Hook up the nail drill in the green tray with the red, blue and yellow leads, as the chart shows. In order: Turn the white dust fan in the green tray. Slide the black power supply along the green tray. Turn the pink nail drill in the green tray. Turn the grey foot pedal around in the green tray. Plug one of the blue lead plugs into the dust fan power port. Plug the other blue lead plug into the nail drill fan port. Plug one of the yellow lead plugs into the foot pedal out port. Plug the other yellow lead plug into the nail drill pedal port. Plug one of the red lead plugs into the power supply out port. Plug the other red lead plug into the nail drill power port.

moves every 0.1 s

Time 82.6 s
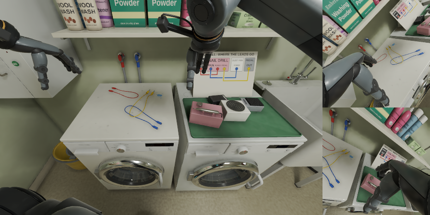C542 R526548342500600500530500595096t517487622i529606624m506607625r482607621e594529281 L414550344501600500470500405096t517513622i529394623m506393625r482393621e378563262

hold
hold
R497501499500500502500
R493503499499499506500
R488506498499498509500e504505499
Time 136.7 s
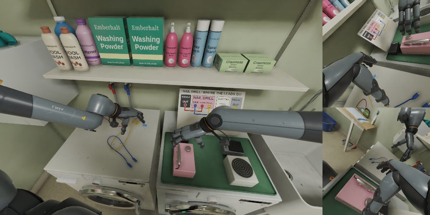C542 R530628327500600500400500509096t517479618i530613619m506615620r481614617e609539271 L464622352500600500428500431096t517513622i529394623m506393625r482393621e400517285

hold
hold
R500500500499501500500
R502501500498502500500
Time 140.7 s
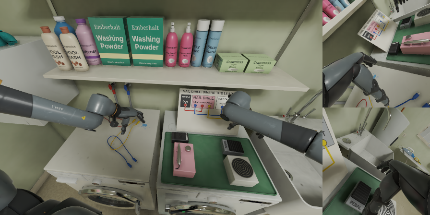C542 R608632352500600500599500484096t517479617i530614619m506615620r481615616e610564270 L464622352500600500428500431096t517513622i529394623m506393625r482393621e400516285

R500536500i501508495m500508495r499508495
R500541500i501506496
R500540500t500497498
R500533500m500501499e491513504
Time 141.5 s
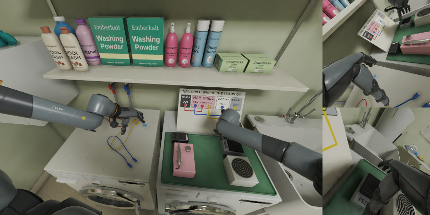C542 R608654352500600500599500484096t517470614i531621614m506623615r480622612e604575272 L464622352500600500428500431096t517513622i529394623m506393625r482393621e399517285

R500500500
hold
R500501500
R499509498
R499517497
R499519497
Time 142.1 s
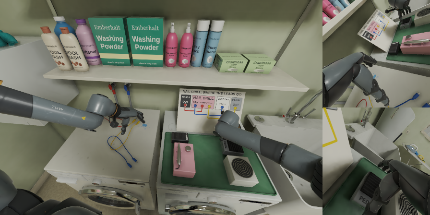C542 R608658351500600500599500484096t517470614i531621614m506623615r480622612e603577272 L464622352500600500428500431096t517513622i529394623m506393625r482393621e400517285

R500516499500501500500
R500514500
R499513499
R500508499
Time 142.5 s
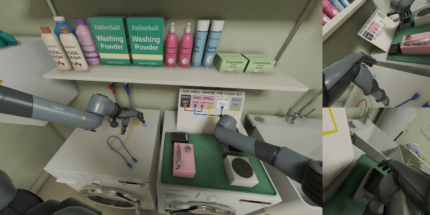C542 R608665351500600500599500483096t517470614i531621614m506623615r480622612e600581273 L464622352500600500428500431096t517513622i529394623m506393625r482393621e400517285

hold
hold
hold
Rt500506503i499494504m500495504r501494504
hold
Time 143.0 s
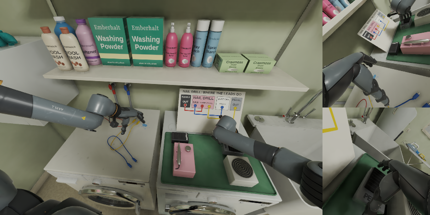C542 R608665351500600500599500483096t517473615i530619616m506621617r481619614e600581273 L464622352500600500428500431096t517513622i529394623m506393625r482393621e399517285

Ri499494504m500495504r501494504
Rt500501501i499495504m500494504r501495503
Ri499495503m500494503r501495503
Rt500499499i499493504m500494503r501495503
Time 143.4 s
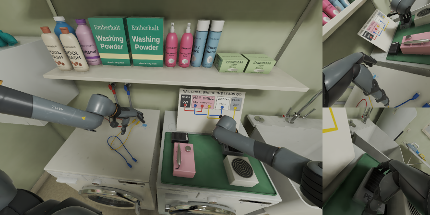C542 R608665351500600500599500483096t517476617i530612620m506613621r481613618e600581273 L464622352500600500428500431096t517513622i529394623m506393625r482393621e399517285

Rt500494497i499492504m500494503r500495503
Rr500495503
Ri500498501m500495502r500495502
Ri500499500m500495501r501495501
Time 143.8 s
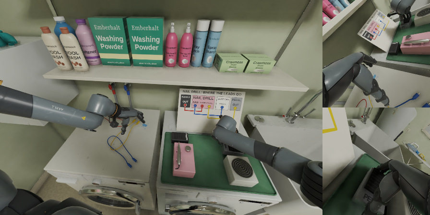C542 R608665351500600500599500483096t517473615i529608623m506607624r482607621e600581273 L464622352500600500428500431096t517513622i529394623m506393625r482393621e399517285

Rr500495500
Rm500495500r500495500
Rm500494500r500501500
Rm500494500
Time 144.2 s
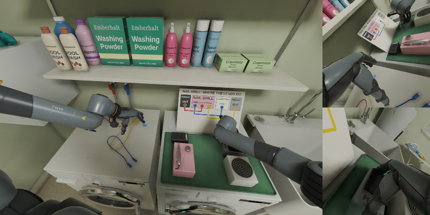C542 R608665351500600500599500483096t517473615i529606623m506603624r482604621e600581273 L464622352500600500428500431096t517513622i529394623m506393625r482393621e399517285

Rt499502501i500496502m500498501r500499500
Rt499512505i499490503m500495501r500497501
Rt499525509i499483504m500491501r500495501
Rt500533509i498478504m500488500r500494501
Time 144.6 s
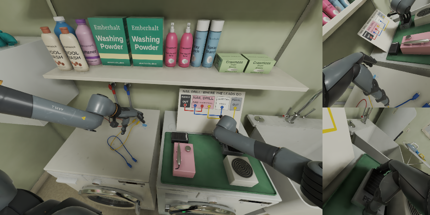C542 R608665351500600500599500483096t516480619i529602625m506601625r483602622e600581273 L464622352500600500428500431096t517513622i529394623m506393625r482393621e399517285

Rt500530508i499479504r500496501
Rt501539505i498472501m500481499r500496501
Rm500481499
hold
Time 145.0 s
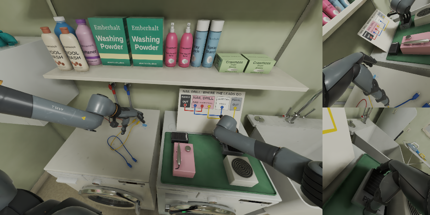C542 R608665351499600500599501483096t516482620i528600625m506600624r483601622e600581273 L464622352500600500428500431096t517513622i529394623m506393625r482393621e399517285

Rt502539505i498474501
hold
hold
Rt502537504i498472501m500479499
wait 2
R500498500500499499500
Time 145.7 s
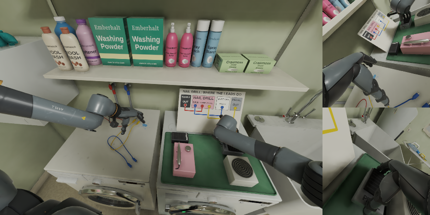C542 R608665351499600500599501483096t516483620i529601624m506601624r482602622e600581273 L464622352500600500428500431096t517513622i529394623m506393625r482393621e400517285

R500490500
R500477500500494499500t501535504m500478500e514485496
R499463500500485499500e524475489
R498459499500478499500e527473483
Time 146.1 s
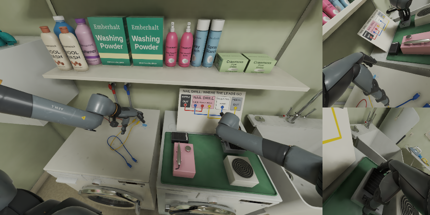C542 R607656350500600500600500495096t518483620i529601624m506601624r482602622e606575270 L464622351500600500428500431096t517513622i529394623m506393625r482393621e400516284

R498467498500474500500t499534504i498471502e525477480
R498480499500473500500e521481480
R498492500500472500500
R498497500500472500500
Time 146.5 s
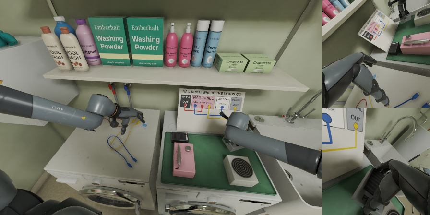C542 R606647351500600500594500534096t518483620i529601624m506601624r482602622e615567262 L464622352500600500428500431096t517513622i529394623m506393625r482393621e400517285

R498500499500472501500
R498499499500472501500t498534504i498471502
R498498499500472500500e510491485
R498498499500473500500
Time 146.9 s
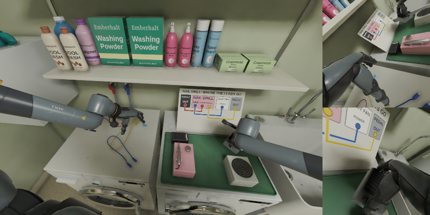C542 R605647350500600500572500570096t517483620i529601624m506601624r482602622e620564255 L464622352500600500428500431096t517513622i529394623m506393625r482393621e399517285

R497499499500473500500
R498499500500472500500
R498499499500472501500t499533504i498470502e506489489
R498499499500472501500
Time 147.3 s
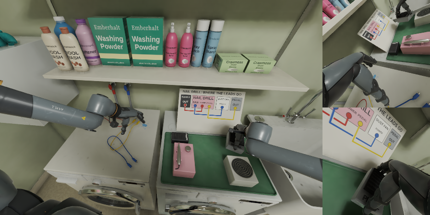C542 R604647350500600499537501593096t517483620i529601624m506601624r482602622e623560249 L464622352500600500428500431096t517513622i529394623m506393625r482393621e399517285

R498498499500472500500
R498498500500473500500
R497498500500473501500e499480507
R498498500500475501500t498532504i498470502
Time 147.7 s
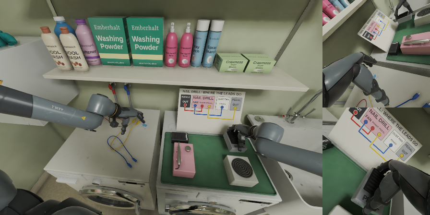C542 R603647350500600499496501600096t517483620i529601624m506601624r482602622e623554250 L464622352500600500428500431096t517513622i529394623m506393625r482393621e399517285

R499497500501481500500
R498498500500486500500
R499498500500488499500
R500497500500487499500
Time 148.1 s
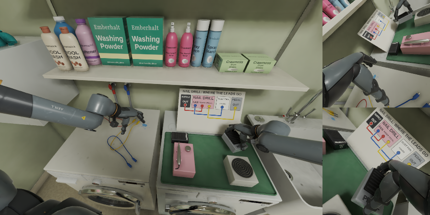C542 R603647350499600500472500596096t516483620i529601624m506601624r482602622e621546255 L464622352500600500428500431096t517513622i529394623m506393625r482393621e399516285

R499499499499486499500
R497498500500484500500
R498500498499484500500t499531504i498470501m500477500
R499498498500480500500
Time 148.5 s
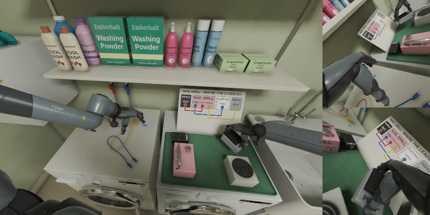C542 R602647349500600500452500588096t516483620i529601624m506601624r482602622e621550255 L464622352500600500428500431096t517513622i529394623m506393625r482393621e400517285

R498498499500475500500
R497499499500472500500
R496499500500472500500
R497500499500472500500t500530505i498470502e488514519
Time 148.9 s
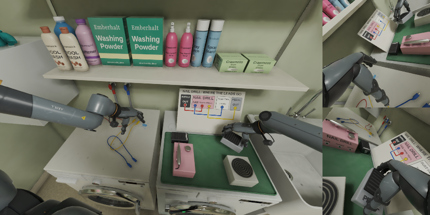C542 R601647349500600500422500562096t516483620i529601624m506601624r482602622e619560257 L464622352500600500428500431096t517513622i529394623m506393625r482393621e399517285

R497502499500472500500
R497513500500472499500
R498529499500473499500
R498534499500477499500
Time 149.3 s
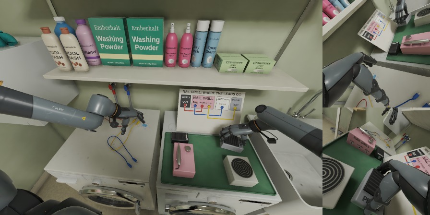C542 R600654349499600500403499526096t515481619i528599624m506600625r483601622e610569268 L464622352500600500428500431096t517513622i529394623m506393625r482393621e399517285

R498532500500483499500t500531505i498472501m500480499
R500523501500490499500
R500516499
R500508499e477506515
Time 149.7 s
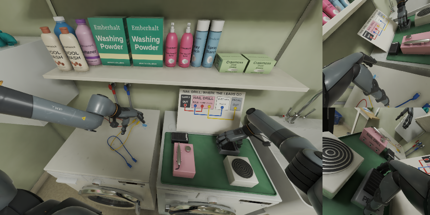C542 R600665349499600500400499509096t516481619i528599624m506600624r483601622e593578279 L464623352500600500428500431096t517513622i529394623m506393625r482393621e399517285

Re488503508
hold
hold
R501504498t500528505i498475501m500483500r500497500
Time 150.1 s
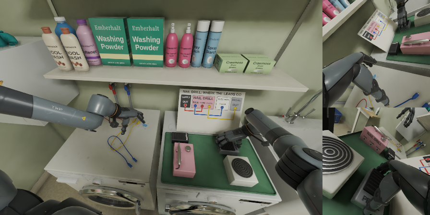C542 R600665350501600500400501509096t517481620i528599624m506600624r483601622e590578282 L464622352500600500428500431096t517513622i529394623m506393625r482393621e400517285

Rt499512504i499489502m500492501r500499500
Rt499500500i500500501m500500501r500501500
R502503498t499499499i500501500m500501500
Rt500499500i500501500m500502500r500502500
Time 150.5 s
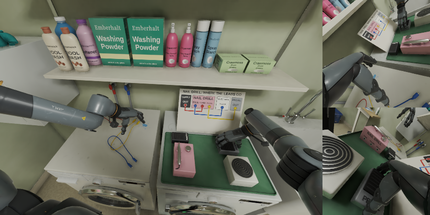C542 R600665350501600500400501509096t517479619i529602624m506601625r482602622e591578281 L464622352500600500428500431096t517513622i529394623m506393625r482393621e400517285

Rt500499499i500501500m500502500r500502500
Rt500497498m500503500r500504499
Rt500493496i501512495m500513496r499510496
Rt500497498i501512494m500511496
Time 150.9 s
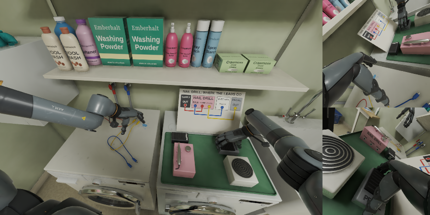C542 R600666349500600500400500509096t516475616i529606623m506607624r482607621e591578281 L464622352500600500428500431096t517513622i529394623m506393625r482393621e399517285

Rt500501500
Rt500505502i500502499r500503499
R500494501t500506503i500498501e512496496
R500487501r500501499e526492487
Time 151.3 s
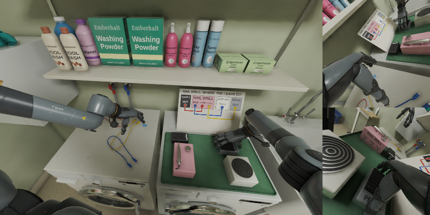C542 R600665349500600500400500509096t517478618i530615619m506615621r481614618e592578280 L464622352500600500428500431096t517513622i529394623m506393625r482393621e399517285

R500482499t500502500
R500481498m500499500
R500479499
R500479500
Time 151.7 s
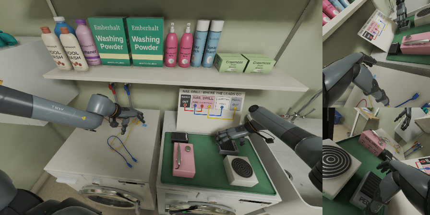C542 R600657349500600500400500509096t517480618i530613620m506614621r481614617e603573274 L464622352500600500428500431096t517513622i529394623m506393625r482393621e399517285

R500485500
R500493500
hold
hold
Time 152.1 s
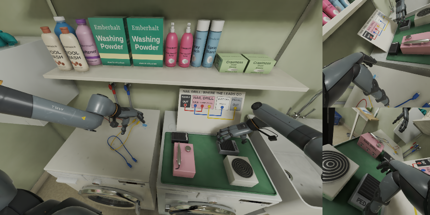C542 R600653349500600500400500509096t517480618i530613620m506614621r481614617e606570272 L464622352500600500428500431096t517513622i529394623m506393625r482393621e400517285

hold
Ri500499500m500497501
Rt500502502i500497502m500481500r501487503
Rt500505503i499495503m500447486r504455498
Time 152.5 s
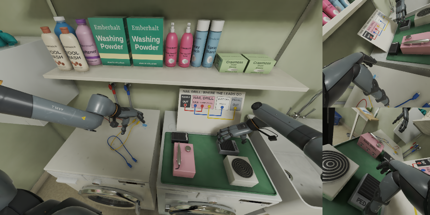C542 R600653349500600500400500509096t517481619i530612621m506601621r482606619e606570272 L464622352500600500428500431096t517513622i529394623m506393625r482393621e400517285

Rt500507504i499494504m500438464r506432472
R500500500m500454457r504445452
Rm500481469r502472457
hold
